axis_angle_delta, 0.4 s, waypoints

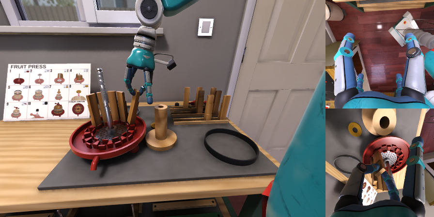R 466 -283 185, 13 20 -97, 17 96 22, 6, tips 0 -10 122, 85 0 118, 0 9 122, -76 0 121. L 411 289 403, 0 0 -100, 0 -100 0, 126, tips 0 73 123, 73 0 123, 0 -73 123, -73 0 123. Base. Head -46 24. Camera 141 -66 298, 63 -66 -41, -72 -70 0

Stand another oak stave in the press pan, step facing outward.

right position: 1.3 1.2 -0.2; rotation: -0.60 0.80 0.00 8.4; gripper: 0.0; thumb: 0.0 1.9 -1.3; index: 0.0 0.0 0.0; middle: 0.0 -2.8 -2.2; ring: 0.0 0.0 0.0
left position: 0.0 0.0 0.0
base: 0.0 0.0 0.0
